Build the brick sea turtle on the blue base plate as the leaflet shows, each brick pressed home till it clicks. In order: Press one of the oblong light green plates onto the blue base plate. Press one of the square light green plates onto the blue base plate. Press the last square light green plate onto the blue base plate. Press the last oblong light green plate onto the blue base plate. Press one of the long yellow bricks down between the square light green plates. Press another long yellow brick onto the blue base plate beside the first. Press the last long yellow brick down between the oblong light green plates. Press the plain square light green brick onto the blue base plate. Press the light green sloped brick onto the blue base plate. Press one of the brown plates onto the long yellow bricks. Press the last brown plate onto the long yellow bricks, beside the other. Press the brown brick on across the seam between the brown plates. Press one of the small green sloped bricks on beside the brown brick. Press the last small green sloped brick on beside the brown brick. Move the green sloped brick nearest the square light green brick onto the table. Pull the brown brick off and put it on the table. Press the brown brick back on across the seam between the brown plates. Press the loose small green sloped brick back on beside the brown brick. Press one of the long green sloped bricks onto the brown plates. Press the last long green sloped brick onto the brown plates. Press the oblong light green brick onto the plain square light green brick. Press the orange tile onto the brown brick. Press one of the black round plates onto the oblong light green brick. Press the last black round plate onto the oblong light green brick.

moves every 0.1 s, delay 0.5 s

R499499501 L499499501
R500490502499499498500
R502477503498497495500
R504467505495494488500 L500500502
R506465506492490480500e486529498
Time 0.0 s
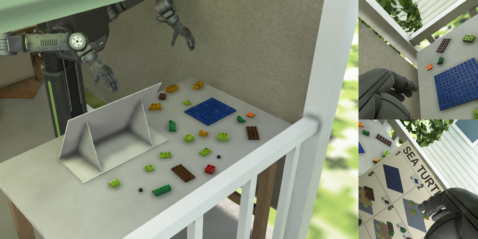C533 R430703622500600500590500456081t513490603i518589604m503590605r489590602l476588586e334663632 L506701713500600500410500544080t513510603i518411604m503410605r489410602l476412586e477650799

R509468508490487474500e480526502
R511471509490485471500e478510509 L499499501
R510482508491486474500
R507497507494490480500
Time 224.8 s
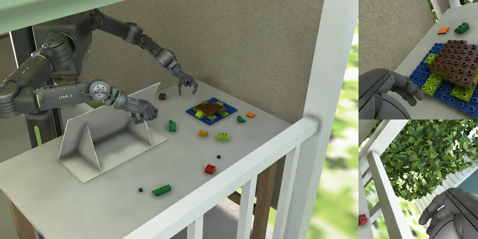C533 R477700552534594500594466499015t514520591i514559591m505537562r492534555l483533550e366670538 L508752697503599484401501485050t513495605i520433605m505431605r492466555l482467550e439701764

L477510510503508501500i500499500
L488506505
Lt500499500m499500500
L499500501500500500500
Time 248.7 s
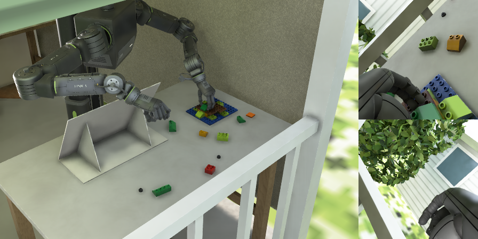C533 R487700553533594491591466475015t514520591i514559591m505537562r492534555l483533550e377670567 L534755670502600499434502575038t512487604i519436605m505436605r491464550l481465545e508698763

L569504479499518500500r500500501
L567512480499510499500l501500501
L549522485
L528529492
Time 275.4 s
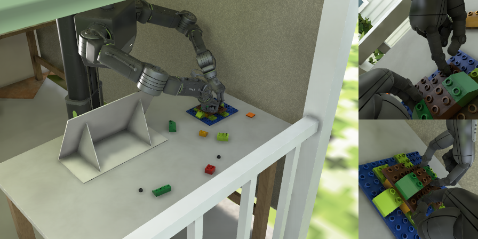C533 R534758652494600493556509582000t528565579i524593602m505534554r492532550l482531546e479679587 L545757680496600504434495575025t513479604i519441605m505441605r492465548l482466544e511690765

L501496498506500505500
L501497498506500506500
L500498498502500502500
L499497499499500499500
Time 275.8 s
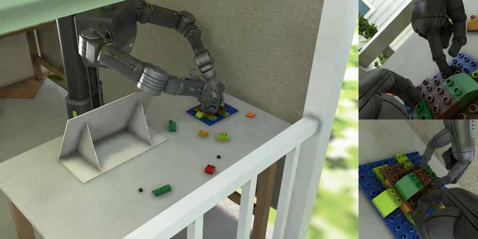C533 R534758652494600492556510582000t528565579i524592602m505534554r492532550l482531546e479679587 L545756680503600497434504575025t513479604i519441605m505441605r492465548l482466543e508692769

L499498499498500497500
hold
L500500499
hold
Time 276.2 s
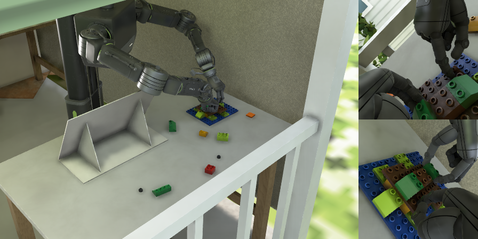C533 R534758652494600492556510582000t528565579i524592602m505534554r492532550l482531546e479679587 L545754680498600502434498575025t513479604i519441605m505442605r492465548l482466543e510690767

hold
hold
hold
L500500498
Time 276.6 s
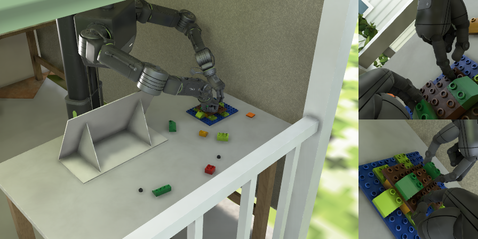C533 R534758652494600492556510582000t528565579i524592602m505534554r492532550l482531546e479679587 L545753680500600500434500575025t513479604i519441605m505442605r492465548l482466543e510690767

hold
hold
Lt503463482r500499499l500499499
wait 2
L497494503
L493488510
L486487521e491487524
L479490530
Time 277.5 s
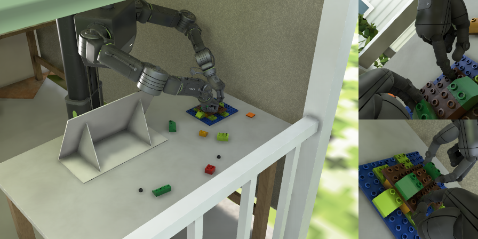C533 R534758652494600492556510582000t528565579i524592602m505534554r492532550l482531546e479679587 L545753680500600500434500575025t512479604i519441605m505441605r492465547l482465543e510690767

L474496536
L472499538
L472504538
L473509537
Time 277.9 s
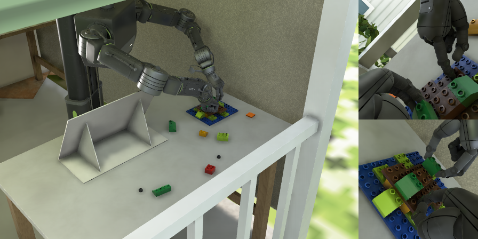C533 R534758652494600492556510582000t528565579i524592602m505534554r492532550l482531546e479679587 L543750684501600500434500575025t512479604i519442605m505441605r492464547l482465542e508688771

L476520532
L481529525
L489531514500500500500
L495528506
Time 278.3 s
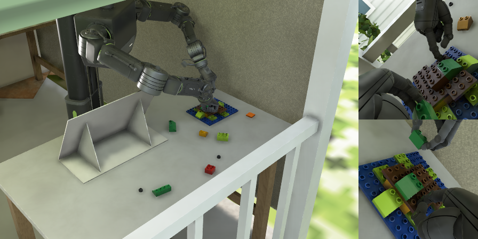C533 R534758652494600492556510582000t528565579i524592602m505534554r492532550l482531546e479679587 L533749697501600500434501575025t512479604i519442605m505441605r492464547l482465542e500684784

L498521501
L499515499
L500510499
L500507499
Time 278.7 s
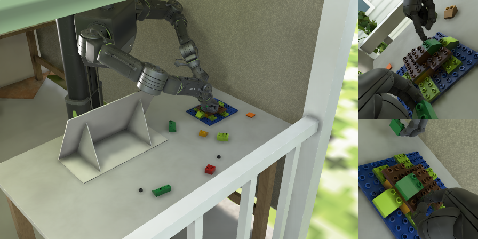C533 R534758652494600492556510582000t528565579i524592602m505534554r492532550l482531546e479679587 L526758707501600500434500575025t511479604i519442605m505441605r492464547l482465542e492685791

L500504499
Lt504471489i499515496m500515494
Lt501490498i500505499m500505499
Lt500501500i500499500m500499500
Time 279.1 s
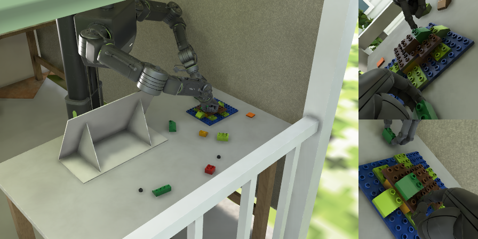C533 R534758652494600492556510582000t528565579i524592602m505534554r492532550l482531546e479679587 L526764707501600500434501575025t511479604i519442605m505441605r492464547l482465542e492688790

Lt500501500i499499500
Lt500501500i499498500m500498500
Lt500502500i500498500m500498500
L500500499t500506500i500494500m500495500r500501501l500501501
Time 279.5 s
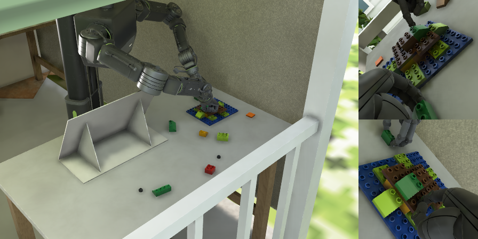C533 R534758652494600492556510582000t528565579i524592602m505534554r492532550l482531546e479679587 L526765707501600500434500575026t511480604i520441605m505441605r492464547l482465542e492688790

Lt501510500i500491500m500491500r500502503l501502502
Ri496473504 Lt501507500i500494500m500494500r500501505l500501503
Ll501502504
Lr500500502l500501505
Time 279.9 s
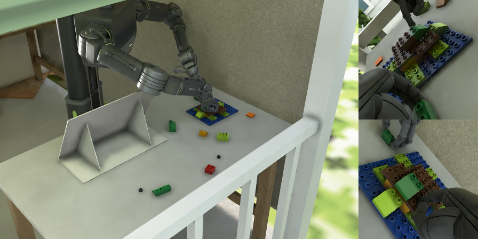C533 R534758652494600492556510582000t528565579i524592602m505534554r492532550l482531546e479679587 L526765707501600500434500575030t511482604i519439605m505439605r492464547l482465542e492688790

Lr500499503
L500499499
Ri497473504
Li501500500r500500501l501500501
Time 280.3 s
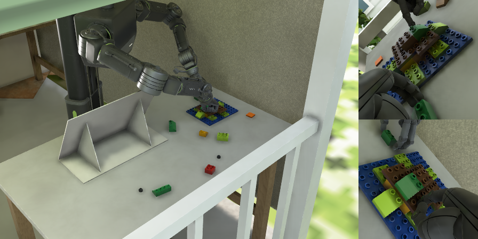C533 R534758652494600492556510582000t528565579i524592602m505534554r492532550l482531546e479679587 L526765707501600500434500575046t512490604i519431605m505431605r492466551l482467546e492688790

L500498499t501499500
L500495499r500501501
L500486499
L500476498
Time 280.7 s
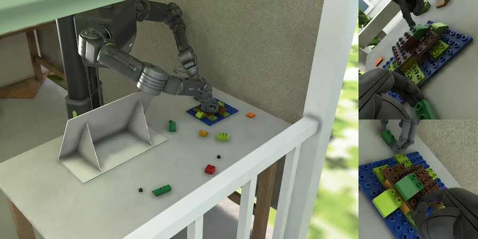C533 R534758652494600492556510582000t528565579i524592602m505534554r492532550l482531546e479679587 L526765707501600500434500575046t512491604i519431605m505431605r492465554l482467549e492688790

L503468491499500502500e506485501
L508465482498500503500t500499500
Ri496473504 L514471470497500504500i500501500m500501500
L518480462497500504500
L520490456496500505500
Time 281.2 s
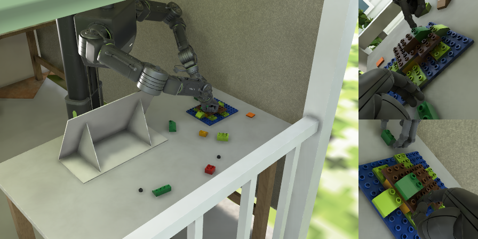C533 R534758652494600492556510582000t528565579i524592602m505534554r492532550l482531546e479679587 L526762708501600500434500575046t513490604i520431605m505431605r492466555l483467550e492686791

L520496455496500505500
L520499454496500505500
L520500456496500503500
L517503463497500502500
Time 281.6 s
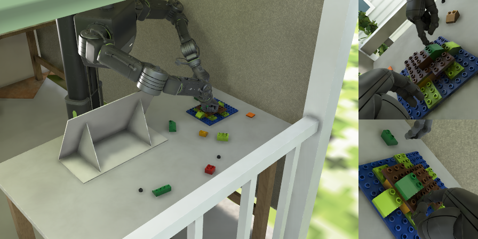C533 R534758652494600492556510582000t528565579i524592602m505534554r492532550l482531546e479679587 L529751701497600497434500575045t513489604i520432605m505432605r492466555l483467550e498683786

L512505473e513505475
Ri496474504 L507505484
hold
L500501498500500500500
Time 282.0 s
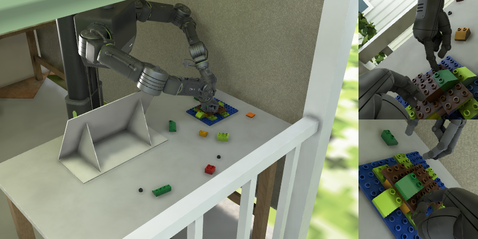C533 R534758652494600492556510582000t528565579i524592602m505534554r492532550l482531546e479679587 L535749687492599493434499575044t513489604i520432605m505432605r492466555l483467550e505686777

L500500500
hold
hold
hold
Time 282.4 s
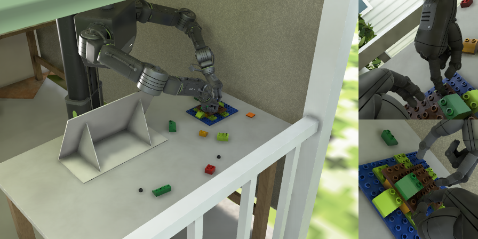C533 R534758652494600492556510582000t528565579i524592602m505534554r492532550l482531546e479679587 L540751676489599491434500575044t513489604i520432605m505432605r492466555l483467550e510688767

L498503498
L497506497
L497510497
L499513498
L499513499
L500511499
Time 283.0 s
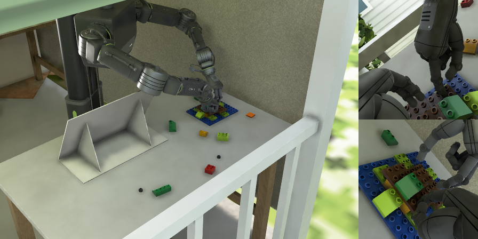C533 R534758652494600492556510582000t528565579i524592602m505534554r492532550l482531546e479679587 L540751676489599491434500575044t513489604i520432605m505432605r492466555l483467550e510688767

L500507499
Ri497474504
hold
hold
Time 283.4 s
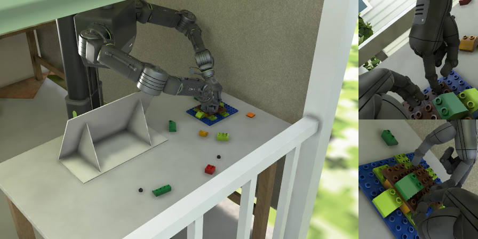C533 R534758652494600492556510582000t528565579i524592602m505534554r492532550l482531546e479679587 L540755676489599491434500575044t513489604i520432605m505432605r492466555l483467550e510691767

Lt500495500i500505500m500505500
hold
Li500505500
Lt500496500i500506500m500505500
Li500506500m500505500
Lt500497500i500506500m500505500
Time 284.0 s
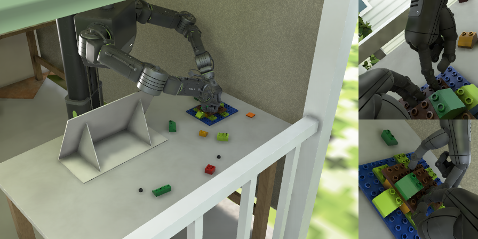C533 R534758652494600492556510582000t528565579i524592602m505534554r492532550l482531546e479679587 L540757676490599491434500575044t513489604i520432605m505432605r492466555l483467550e510691766

Lt500497500i500501500m500505500
Lt500496500m500505500
Lt500495499i499506498m500503499
Lt501479494i498514496m500509496r500500499l500500498
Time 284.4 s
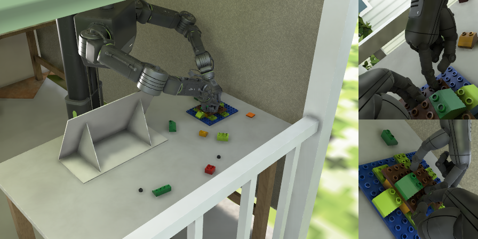C533 R534758652494600492556510582000t528565579i524592602m505534554r492532550l482531546e479679587 L540757676490599491434500575034t513484604i520438606m505436605r492466555l483467550e510691766

Lt503466486i497521493m499516493r500500497
Lt504462483i497523492m499518492
Ri496475504 Li497523492m499519492l501500498
Lr500500498
L500500499t505463482r500500498l501500498
Lr499500498l500500498
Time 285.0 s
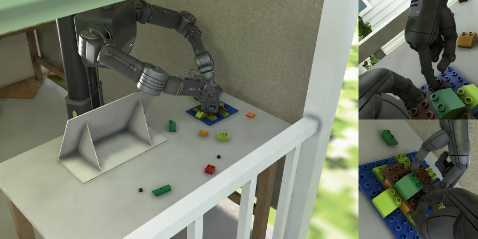C533 R534758652494600492556510582000t528565579i525592602m505534554r492532550l482531546e479679587 L540757676489599491434500575026t513481604i520442605m505441605r492466554l482467549e510691766

hold
Lr500500498l500500498
L500500499501500501500
L500499499502500502500
L500498499503500503500r500499499l500499499
L500497499504500503500
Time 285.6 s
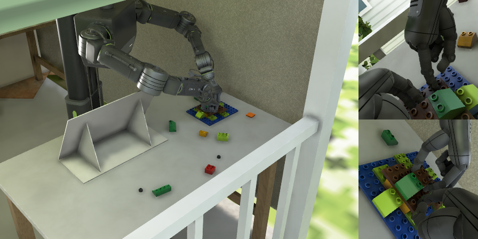C533 R534758652494600492556510582000t528565579i524592602m505534554r492532550l482531546e479679587 L540757675489599491434500575025t513480604i519442605m505442605r492466550l483467545e510691766

L500496499
L500495500498499498500
L499495500494499495500r499499499l500499499
L499494501492500493500
L500494500
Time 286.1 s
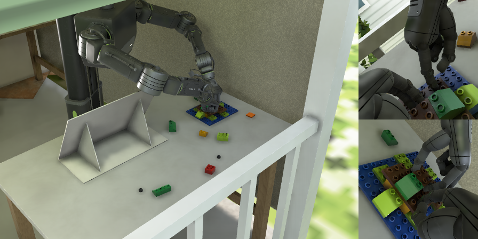C533 R534758652494600492556510582000t528565579i524592602m505534554r492532550l482531546e479679587 L540757675487599493434497575025t513480604i519442605m504442605r492466548l482467544e511691765

Ri496475504 L500494499500500500500
L500497499504500503500
L501497498504500503500
hold
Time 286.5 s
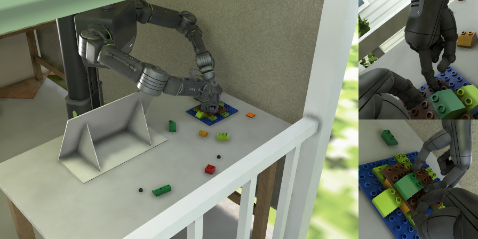C533 R534758651494600493556510582000t528565579i524592602m505534554r492532550l482531546e479679587 L540756675490599490434500575025t512480604i519442606m504442605r492465548l482466543e509692767

L500498499
hold
hold
hold
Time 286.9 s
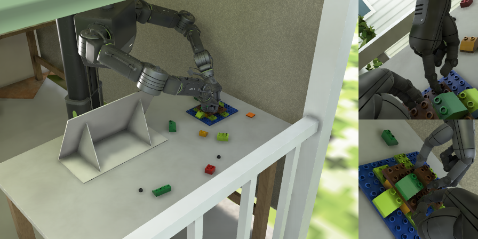C533 R534758652494600492556510582000t528565579i524592602m505534554r492532550l482531546e479679587 L540754676490599490434501575025t513480604i519442606m504442605r491465547l482465543e510690767

L496493502
L490487507
L480487516
L471491524t504463482r500499499e485491529
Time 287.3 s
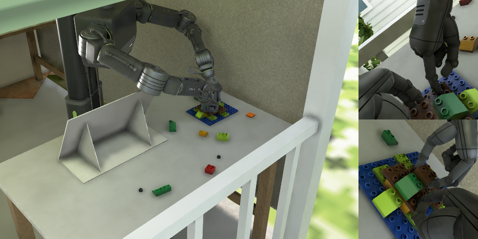C533 R534758652494600492556510582000t528565579i524592602m505534554r492532550l482531546e479679587 L540753676490599491434500575025t513480604i519442606m504442605r491465547l482465543e510690767

L465496529499500501500e480492533
L463499530e477494533
L463504530499500501500e475496532
L464509529e475497529
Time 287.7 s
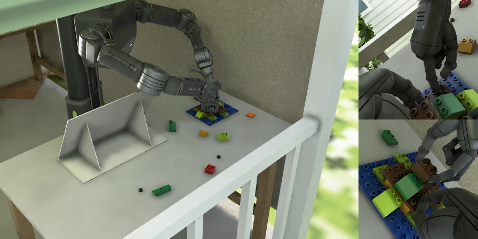C533 R534758651494600492556510582000t528565579i524592602m505534554r492532550l482531546e479679587 L538751677490599491434500575025t513480604i519442606m504442605r491465547l482465543e509689769

L469519525
L475528520499500501500
L485531512
L493528505
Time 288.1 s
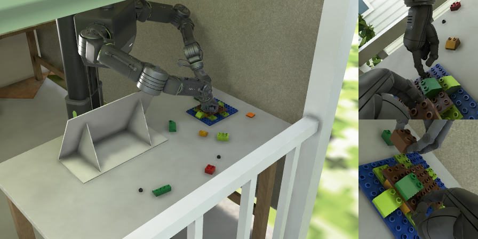C533 R534758652494600492556510582000t528565579i524592602m505534554r492532550l482531546e479679587 L526749687490599490434501575025t512480604i519442606m504442605r491464547l482465543e503687779

L498521500
L499515499
Ri497476504 L500511499
L500507499
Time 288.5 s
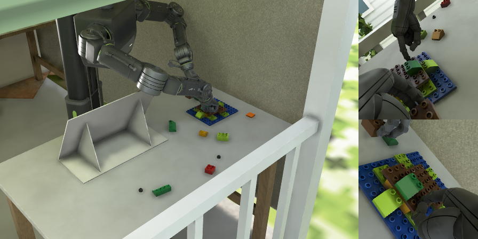C533 R534758652494600492556510582000t528565579i524592602m505534554r492532550l482531546e479679587 L515756696489599488434502575025t512480604i519442606m504442605r491464547l482465543e495687788

L500504499
Lt502471489i499517495m500514495
Lt500489498i500506499m500505499
L500500499t500501500i500499500m500499500
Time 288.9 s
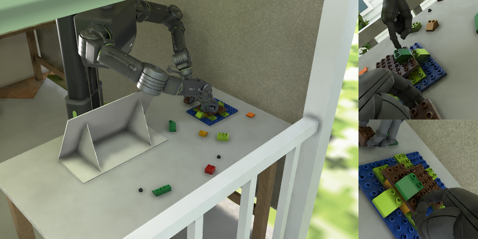C533 R534758652494600492556510582000t528565579i524592602m505534554r492532550l482531546e479679587 L514764697489599488434502575025t512480604i519442606m504442605r491464547l482465543e493691788

Lt500501500i499499500
Lt500501500i499498500m500499500
Lt500502500i499498500m500498500
Lt500506500i500495500m500494500r500501501l500500501
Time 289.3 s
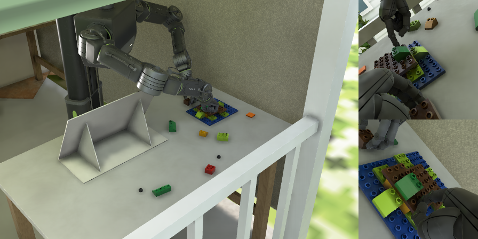C533 R534758652494600492556510582000t528565579i524592602m505534554r492532550l482531546e479679587 L514765697489599488434502575026t512480604i520442606m505442605r491464547l482465543e493692787

Lt501509500i500492500m500490500l500501503
Lt501506500i501494500m500493500r500502505l500501505
Lt500502500i501497499m501498500r500501504l500500504
Lr500499504l500500502
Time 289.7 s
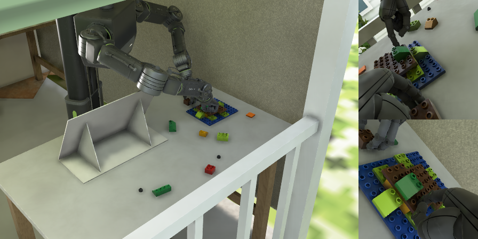C533 R534758652494600492556510582000t528565579i524592602m505534554r492532550l482531546e479679587 L514765697489599488434502575031t512483604i519439606m505440605r491464547l482465543e493692787

Lt500499500r500500504l500500501
Lr500501504l500500501
L500499499
Ll501500501
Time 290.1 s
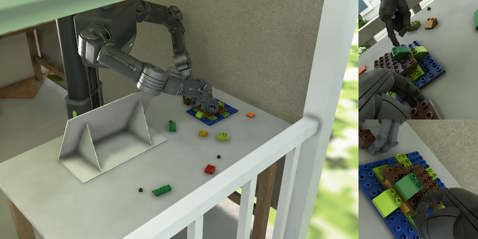C533 R534758651494600492556510582000t528565579i524592602m505534554r492532550l482531546e479679587 L514765697489599488434502575045t513490604i520432606m505431605r492466551l481466547e493692787

L500497499l501501502
L500494499l500500501
Ri496477504 L500485499l500500501
L502474497501500499500l500500501
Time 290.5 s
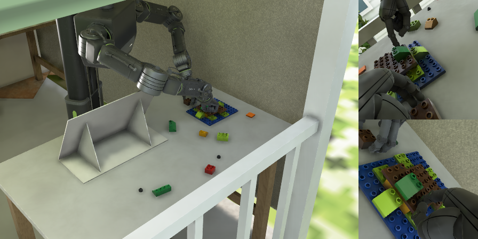C533 R534758651494600492556510582000t528565579i524592602m505534554r492532550l482531546e479679587 L514765697489599488434502575044t513489604i520432605m505432605r492466555l481466548e493692787

L510466491502500498500
L520465485503500498500t500501500i500499500m500499500
L532473477504500497500e525491480
L539483471504500496500
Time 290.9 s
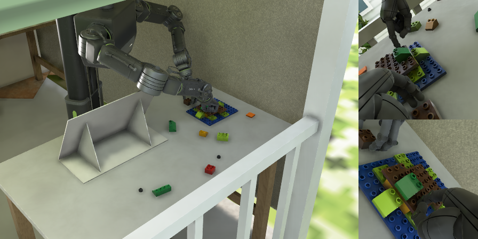C533 R534758651494600492556510582000t528565579i524592602m505534554r492532550l482531546e479679587 L514763697489599488434502575044t513489604i520432605m505432605r492466555l482467549e493691788

Ri497477504 L544492468505500495500
L545497467505500495500
L545501468505500496500
L543505469504500496500
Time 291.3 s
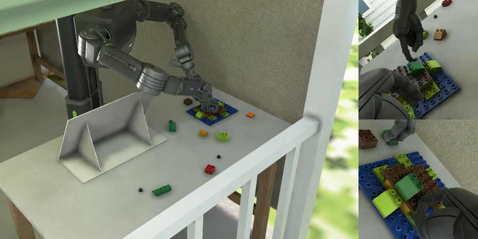C533 R534758652494600492556510582000t528565579i524592602m505534554r492532550l482531546e479679587 L520751693492599491434501575045t512490604i520432605m506432605r492466555l482467550e497687786

L533511476503500497500
L522515484502500497500
L510512492
L504507497
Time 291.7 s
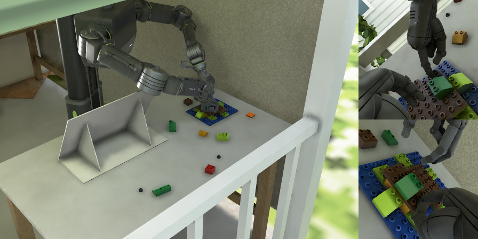C533 R534758651494600492556510582000t528565579i524592602m505534554r492532550l482531546e479679587 L534749684496600496434500575045t512490604i520432605m506432605r492466555l482467550e505687776

hold
hold
hold
hold
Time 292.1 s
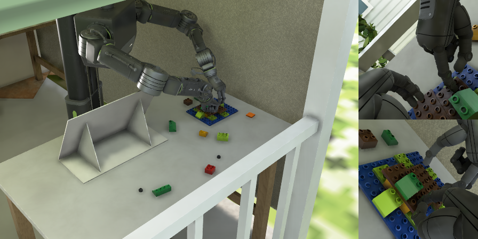C533 R534758651494600492556510582000t528565579i524592602m505534554r492532550l482531546e479679587 L545753676499600500434499575045t512490604i520432605m506432605r492466555l482467550e511689764

hold
Lt500505501i500493500m500497500r500500501
Lt500519499i499479496m499486498r500499513l501502505
Lt500531493i498468491m499474495r498479536l499495524
Lt500534486i498469488m498468490r496442538l495466537
Lt499524486i498478488m498472488r497427519l490434520
Lt500512490m499483490r500442497l493436499
